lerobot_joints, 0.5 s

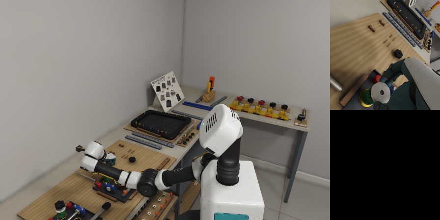R joints 56 10 53 -32 -104 84, 586 -426 900, 0 0 -100, -17 -99 0, 36, tips 15 20 124, 24 70 125, 6 71 125, -10 43 56, -22 42 51. Torso joints 300. Base. Camera 126 631 1773, 12 -90 -42, -99 -14 2
{"j1.pos": 56.0, "j2.pos": 9.6, "j3.pos": 52.7, "j4.pos": -32.3, "j5.pos": -104.3, "j6.pos": 83.8, "grip.pos": 37, "thumb_x.pos": 15.0, "thumb_y.pos": 19.8, "thumb_z.pos": 124.2, "index_x.pos": 23.8, "index_y.pos": 70.2, "index_z.pos": 125.4, "middle_x.pos": 6.2, "middle_y.pos": 71.2, "middle_z.pos": 125.3, "ring_x.pos": -10.0, "ring_y.pos": 43.3, "ring_z.pos": 55.6, "little_x.pos": -21.9, "little_y.pos": 41.9, "little_z.pos": 50.6, "t1.pos": 300.1, "forward.pos": 0.0, "left.pos": 0.0, "turn_left.pos": 0.0}

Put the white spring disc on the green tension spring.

{"j1.pos": 55.1, "j2.pos": 9.5, "j3.pos": 51.8, "j4.pos": -32.0, "j5.pos": -102.9, "j6.pos": 85.0, "grip.pos": 22, "thumb_x.pos": 15.6, "thumb_y.pos": 31.6, "thumb_z.pos": 122.3, "index_x.pos": 23.0, "index_y.pos": 64.4, "index_z.pos": 124.3, "middle_x.pos": 6.2, "middle_y.pos": 65.3, "middle_z.pos": 123.6, "ring_x.pos": -10.3, "ring_y.pos": 42.7, "ring_z.pos": 55.6, "little_x.pos": -21.2, "little_y.pos": 41.1, "little_z.pos": 51.4, "t1.pos": 300.1, "forward.pos": 0.0, "left.pos": 0.0, "turn_left.pos": 0.0}
